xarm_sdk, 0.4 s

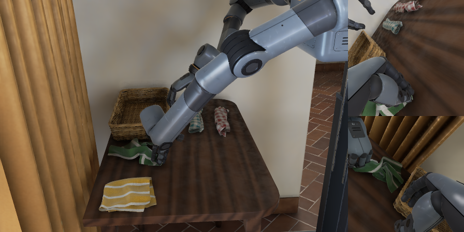R 490 -197 136, 1 0 -100, 100 8 1, 37, tips 16 20 124, 26 73 125, 6 73 125, -15 74 121. L 577 4 23, 17 0 -99, 26 96 5, 0, tips 15 -44 124, 24 -52 125, 6 -49 126, -13 -47 121. Base. Camera 538 1063 648, -1 -92 -40, -100 3 -4
right.set_servo_cartesian([490.1, -197.3, 135.6, 179.6, -0.1, 94.7])
right.set_gripper_position(327)
right.move_thumb(16.5, 19.9, 123.7)
right.move_index(25.9, 73.4, 124.6)
right.move_middle(5.6, 73.4, 124.5)
right.move_ring(-15.0, 73.8, 120.7)
left.set_servo_cartesian([576.6, 4.2, 22.5, 177.4, 9.4, 164.4])
left.set_gripper_position(0)
left.move_thumb(14.6, -44.1, 123.8)
left.move_index(23.9, -51.7, 125.3)
left.move_middle(5.6, -49.4, 125.6)
left.move_ring(-12.6, -47.2, 120.8)
base.move(0.0, 0.0, 0.0)

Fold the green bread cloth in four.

right.set_gripper_position(329)
right.move_thumb(16.6, 20.2, 123.7)
right.move_index(25.8, 73.0, 124.5)
right.move_middle(5.6, 73.5, 124.5)
right.move_ring(-14.8, 73.4, 120.7)
left.set_servo_cartesian([576.9, 4.1, 24.7, 177.3, 9.4, 164.4])
left.move_thumb(21.0, -76.1, 108.1)
left.move_index(22.0, -31.4, 115.8)
left.move_middle(5.6, -38.3, 119.5)
left.move_ring(-13.0, -47.1, 120.8)
